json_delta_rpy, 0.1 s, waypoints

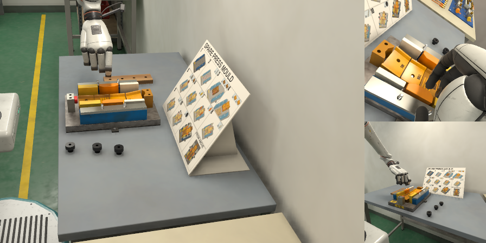R 513 96 114, 8 0 -100, 0 -100 0, 22, tips 24 36 155, 24 97 157, 9 62 106, -14 57 94, -30 55 84. Base. Camera 409 -1281 750, 24 82 -52, 97 -25 6

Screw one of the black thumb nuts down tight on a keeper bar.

{"arm": {"position": {"x": -0.2, "y": 0.0, "z": 0.0}, "grip": 0.33, "thumb": {"thumb_x": 0.5, "thumb_y": -17.6, "thumb_z": 16.3}, "index": {"index_x": -0.2, "index_y": 22.4, "index_z": 17.5}, "middle": {"middle_x": -1.5, "middle_y": 7.0, "middle_z": 30.6}, "ring": {"ring_x": 0.0, "ring_y": 0.0, "ring_z": 0.1}, "little": {"little_x": -0.2, "little_y": 0.3, "little_z": -0.3}}}
